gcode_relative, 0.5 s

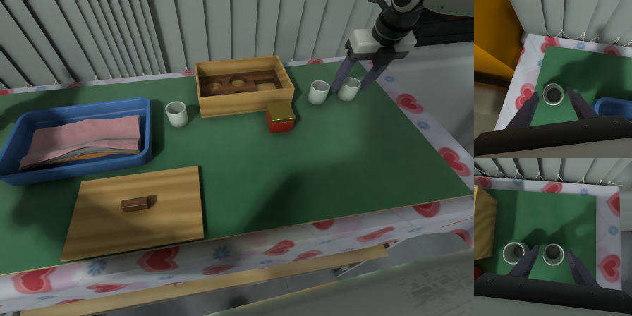R 616 -444 54, 27 -4 -96, -15 -99 0, 71. L 678 519 53, 42 13 -90, 29 -96 0, 73. Base. Head -12 53. Camera 142 -16 457, 58 -13 -80, -22 -98 0

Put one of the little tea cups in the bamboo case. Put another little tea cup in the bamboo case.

T1 G91 G1 X0.0 Y0.0 Z0.0 A0.0 B0.0 C0.0 S63.5
T2 G91 G1 X2.4 Y-0.4 Z-0.3 A0.0 B0.0 C0.0 S63.2
